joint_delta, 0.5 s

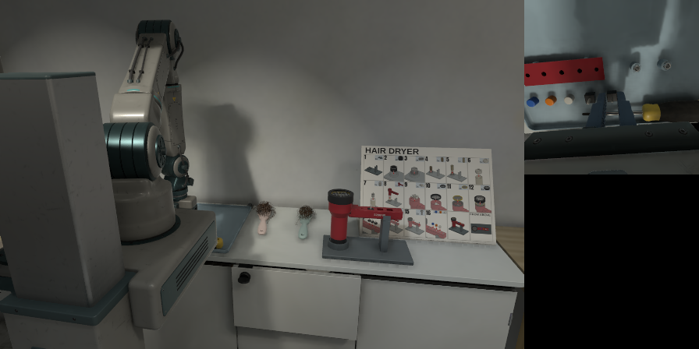R joints -13 49 0 130 35 1 -23, 406 83 30, 0 1 -100, 2 -100 -1, 16. Torso joints 584. Base. Camera -568 -400 557, 93 20 -31, 21 -98 -2

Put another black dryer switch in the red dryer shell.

R499499499501500501500484 B500500500
